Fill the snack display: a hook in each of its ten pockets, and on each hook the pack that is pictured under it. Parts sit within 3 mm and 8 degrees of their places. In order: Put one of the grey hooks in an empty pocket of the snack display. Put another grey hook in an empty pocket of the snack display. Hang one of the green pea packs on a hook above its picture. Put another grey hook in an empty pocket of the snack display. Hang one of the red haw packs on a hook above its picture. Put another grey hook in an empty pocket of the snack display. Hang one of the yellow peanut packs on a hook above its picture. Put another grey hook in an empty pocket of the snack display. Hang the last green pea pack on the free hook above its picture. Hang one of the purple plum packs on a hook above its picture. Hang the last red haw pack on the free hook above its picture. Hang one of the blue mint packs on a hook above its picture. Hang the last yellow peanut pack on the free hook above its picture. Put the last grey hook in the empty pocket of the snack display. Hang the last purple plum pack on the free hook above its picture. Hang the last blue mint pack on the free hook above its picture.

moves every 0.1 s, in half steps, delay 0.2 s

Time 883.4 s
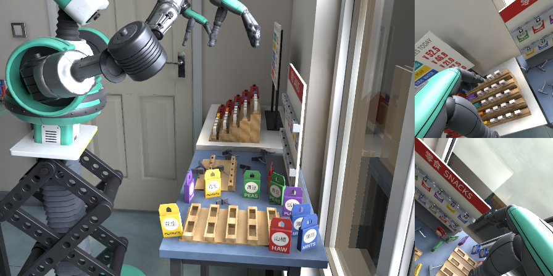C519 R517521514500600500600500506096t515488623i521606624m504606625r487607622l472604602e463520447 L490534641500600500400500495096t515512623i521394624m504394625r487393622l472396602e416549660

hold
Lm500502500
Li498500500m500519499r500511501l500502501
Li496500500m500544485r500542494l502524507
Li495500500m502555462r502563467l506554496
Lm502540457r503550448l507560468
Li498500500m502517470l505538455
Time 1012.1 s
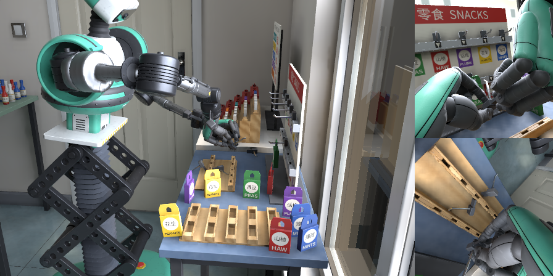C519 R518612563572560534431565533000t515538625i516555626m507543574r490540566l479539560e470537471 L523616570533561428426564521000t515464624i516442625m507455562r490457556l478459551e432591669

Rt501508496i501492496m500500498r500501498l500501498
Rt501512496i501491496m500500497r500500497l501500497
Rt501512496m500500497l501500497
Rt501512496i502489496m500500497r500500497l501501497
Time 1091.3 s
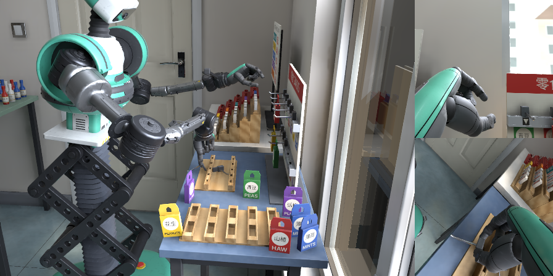C519 R494633569504600499494501600006t515532624i516562625m507543571r491540563l479539557e459576471 L550568625572531438444578473012t515473624i515435625m506456574r490460566l479461559e424591671

Rm500500497r500500497l500500498 Lt500496500i500502500m501500500l501500500
Lt501492499i501505499m500500498r500499498l500500498
Rm500500497r499500497l500500498 Lt500500501i500498501m500500501r500500501l501500500
L499500496t500498500i500501500m499500500r501500500
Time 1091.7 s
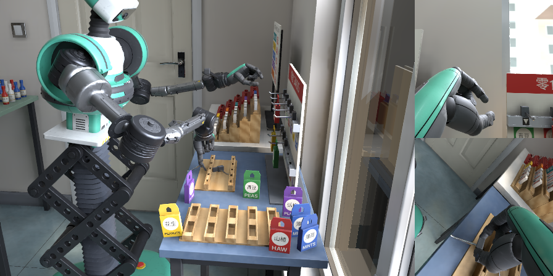C519 R494633569504600499494501600006t515532623i516562625m507544567r491540560l479539554e459576471 L550568625572531438444578473005t516468623i516440624m507456573r490460565l479461559e424591671

Rm500500497r500501498l500501498 L488500484497506505500t499503501i499495501m500500502r500500502l500500501
L476502469496512507500
L461504450493520512500
R500496500m500501499r499501499l500501499 L451510436490528519500
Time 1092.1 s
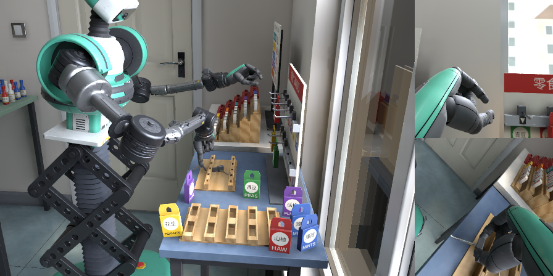C519 R494633569504600499494501600006t515532623i516562625m507544564r491540557l479540552e459576471 L547568620568532433440576475007t515469624i516437625m506456574r490460566l479461559e423588673

R500482500 L447514427487536524500e495462530
R501462498 L446520423486540526500e501474520
R510436491503502503500t502512497r500502499l500501500 L446526423481542523500e502502500
R519414485506504507500 L449534426479542522500e502526481
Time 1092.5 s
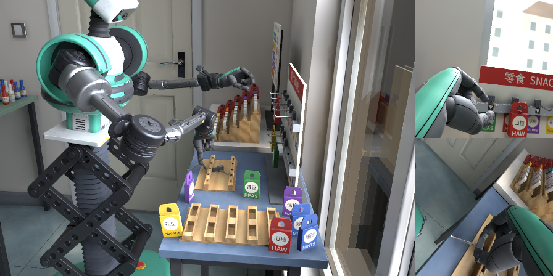C519 R494629569504600500494501600006t515532623i516562625m507545563r490541556l478541551e459575471 L537571607547534419425565484008t515469624i516437625m506456575r490460566l478461559e422582678

R531400476508506508500 L452542429478542518500e502544465
R540394470511508510500 L454552431476542518500e504552456
R545392464511508512500 L456560430473540517500e503560444
R544394462511508512500 L458564430471538515500e501564436
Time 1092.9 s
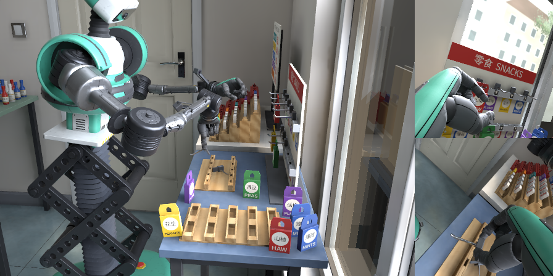C519 R500610565500600505499495600006t516532624i516562625m507545563r490543556l478542551e460568467 L526579592517524405415552498008t515469624i516437625m506456575r490460566l478461559e422589672

R543400467509508510500 L460560428470534513500e502558432
R540414470508506508500 L461552427472528511500e503550435
R529432476506504507500 L472536437480520509500e506534449
R520454483503504505500 L482522451487514505500
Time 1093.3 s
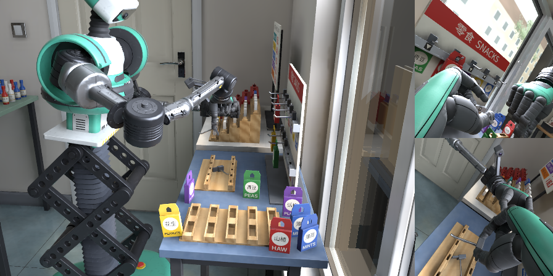C519 R508590558493599512504488599006t516532624i516562625m507545563r490543556l478542551e462562465 L517590577493504400411544508008t515469624i516437625m506456575r490460566l478461559e423601659

R510474491 L491508473495508503500
R503492497 L498502490
L500498500500500500500
hold
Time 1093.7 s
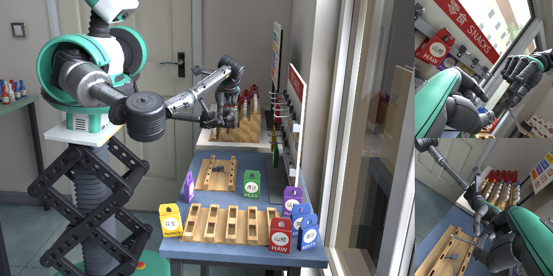C519 R510584556491599514506486599006t516532624i516562625m507545563r490543556l478542551e462560465 L514593571486498401410542512008t515469624i516437625m506456575r490460566l478461559e424604654

hold
L500498490500496500500
L499496478500494502500
L498494467500494502500
L498494466500494502500
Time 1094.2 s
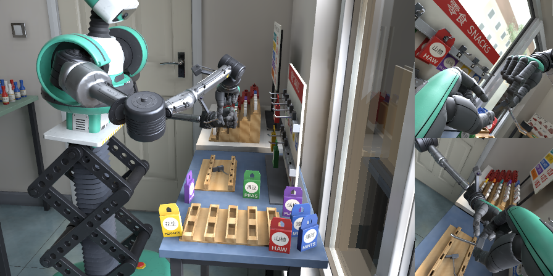C519 R511584556491599514506486599006t516532624i516562625m507545563r490543556l478542551e463560465 L514593570488498401410542510008t515469624i516437625m506456575r490460566l478461559e423605653

L497496462
L496498458
L497498472
L499498488
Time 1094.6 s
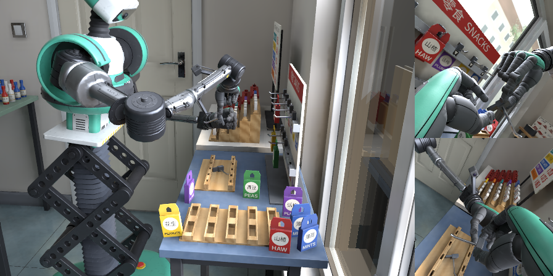C519 R510584556491599514506486599006t516532624i516562625m507545563r490543556l478542551e463560465 L514592561491498400409541507008t515469624i516437625m506456575r490460566l478461559e424606651

hold
hold
hold
Lt500495500i500504500
hold
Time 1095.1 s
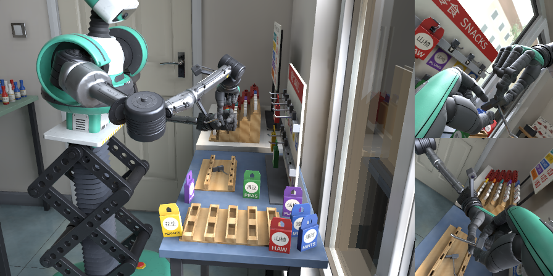C519 R510584556491599514506486599006t516532624i516562625m507545563r490543556l478542551e463560465 L514592560491498400409541507008t515469624i516437625m506456575r490460566l478461559e425606650

Lt500495500i500504500
Lt500495500i500505500
Lt500496500
Lt500495500i501505500
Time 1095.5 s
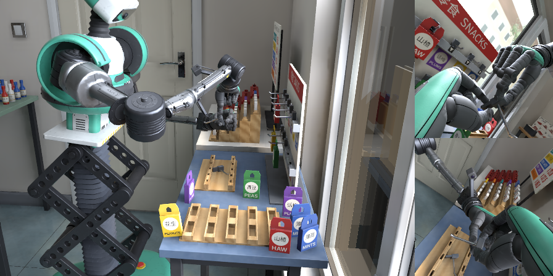C519 R511584556491599514506486599006t516532624i516562625m507545563r490543556l478542551e463560465 L514592560491498400409541507000t515464624i516441625m506456575r490460566l478461559e425606650

Lt500497500i501505500
Lt500498499i500502499
Lt501494498i501505498m500500499r500500499
Lt501489496i501509496m500500497r500500497l501500497
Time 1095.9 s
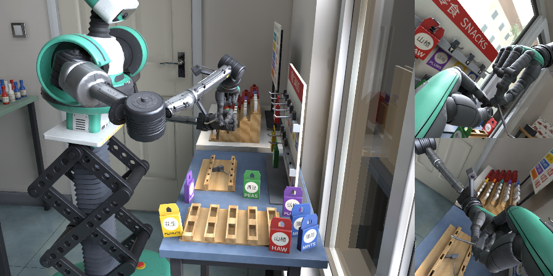C519 R511584556491599514506486599006t516532624i516562625m507545563r490543556l478542551e463560465 L514592560491498400409541507000t515462625i516445626m506456575r490460566l478461559e425606650

hold
Li502510496m500500497r500500497
Lm500500497r500500497l501500498
Lm500500497r500500497l501500498
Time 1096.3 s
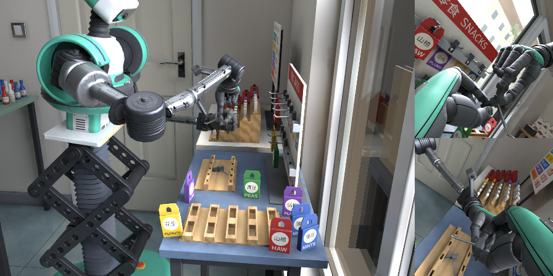C519 R511584556491599514506486599006t516532624i516562625m507545563r490543556l478542551e463560465 L514592560491498400409541507000t515461624i516445625m506456571r490460563l479461556e425606650

Li501509497m500500497r500500497l500500498
Rt501509498i501491498 Lm500500497r500500497l500500498
Rt500503499i500497499
Rt500499500i500501500 Lm500500497r500499497l500499498
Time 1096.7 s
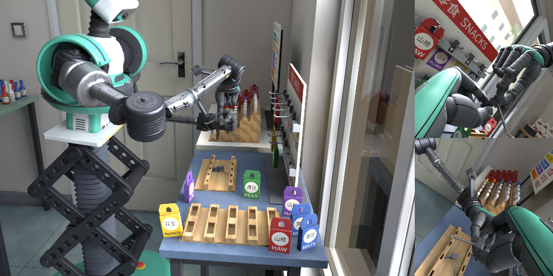C519 R511584556491599514506486599006t516532624i516563625m507545563r490543556l478542551e463560465 L514592560491498400409541507000t515460624i516445625m507456568r490460560l479461554e425606650

Rt500499500
Rt500498500i500502500 Lm500500497
Rt500498500i500502500
Rt500496500i500504500 Lm500499498r499499499l500499499
Rt500495500i500503500m500499503r500499502l500499502
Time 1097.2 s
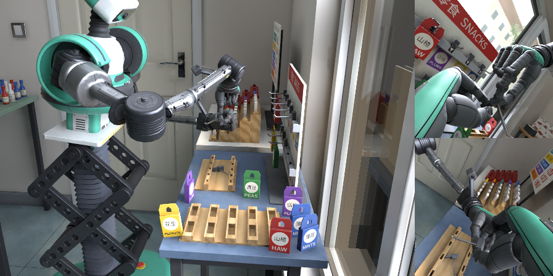C519 R510584556491599514506486599010t516530624i516565625m507545563r490543556l478542551e463560465 L514592560491498400409541507000t515460624i516445625m507456564r490459557l479460552e425606650

Rm500500506r500499504
Rt500497500i500501500m500500506r500497505l501498505 Lr500498499l500499500
R500496500m499500506r500499506l501499503
R501480498501498498500i500501500m499499505
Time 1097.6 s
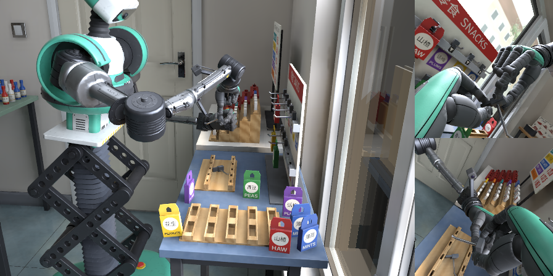C519 R511584556491599514506486599016t515525624i516568625m507544567r490542559l478541553e463560465 L514592560491498400409541507000t515460624i516445625m507455563r490458556l478459551e425606650

R502464493502498491500r500500504l501499503 L501500498500498502500
R503462479502496475500m500500502r500500502 L505504488500494508500
R501470463504492458500i499500500r500500502e464488453 L511510477498488515500
R498486451506490449500l500500502 L516514465496480524500
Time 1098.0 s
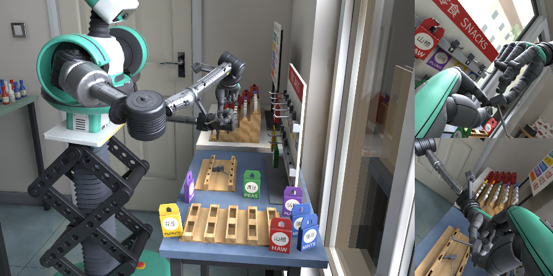C519 R511578554499599515504485599017t515524624i516570625m506543573r490540565l479539558e462558463 L514593559493498400408539506000t515460624i516445625m507455563r490457556l478458551e425606650

R497502447507490445500m500500501 L521516458494474532500
R498514449507488445500 L520514456493470537500
R498518451507488445500 L522514457493470539500
R501520452505490445500 L521516458493470539500
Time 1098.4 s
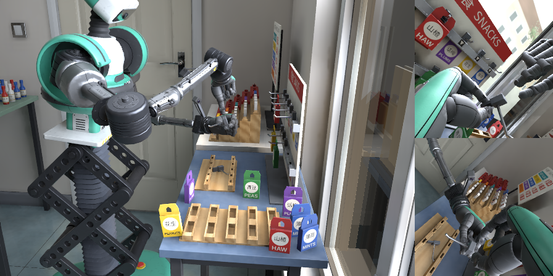C519 R512577545529594519492482598017t515524624i515570625m506543574r490540566l479539559e449559451 L518595552507494400403523492000t515460624i516445625m507455563r490457556l478458551e424608646

R503524452505490445500 L520516456495472536500
R507528455507488445500 L519514458497476530500
R515532459507488447500 L517510467497482523500
R522532472505492455500e456508488 L510506481499490513500
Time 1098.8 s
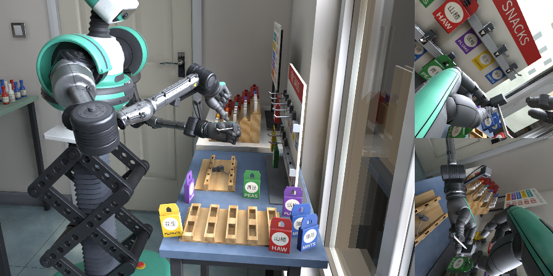C519 R514581536561575526478485596017t515524624i515570625m506543574r490540566l479539560e432561442 L523599544528494404404496472000t515460624i516445625m507455563r490457556l478458551e427610639

R525528486504494466500
R517518496501498479500
hold
R500500500500500498500 L500500500500500500500
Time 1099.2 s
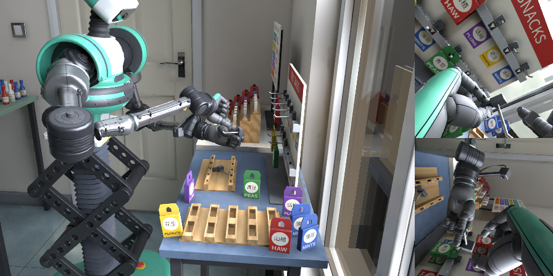C519 R519586531578553532468489594017t515524624i515570625m506543574r490540566l479539560e426564441 L526600540534496406407489466000t515460624i516445625m507455563r490457556l478458551e428611636

hold
hold
hold
hold
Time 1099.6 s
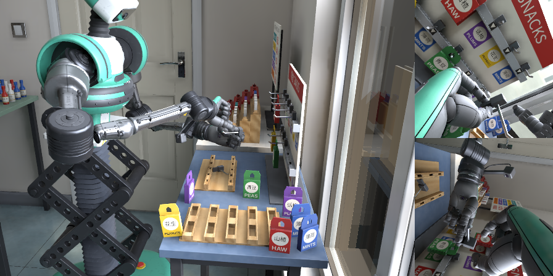C519 R519586531579553532468490594017t515524624i515570625m506543574r490540566l479539560e426564441 L526600540534496406407489466000t515460624i516445625m507455563r490457556l478458551e428611636

hold
R499498502
hold
R499498502
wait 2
